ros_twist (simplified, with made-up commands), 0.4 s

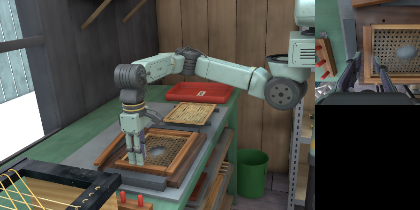R 620 305 79, 0 0 -100, -1 -100 0, 32. Base. Camera 234 996 505, 39 -86 -32, -92 -39 -8

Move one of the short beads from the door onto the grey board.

twist: {linear: {x: 0.000, y: 0.000, z: -0.050}, angular: {x: 0.00, y: 0.00, z: 0.00}}
gripper: {position: 0.032}
cmd_vel: {linear: {x: 0.000, y: 0.000}, angular: {z: 0.000}}
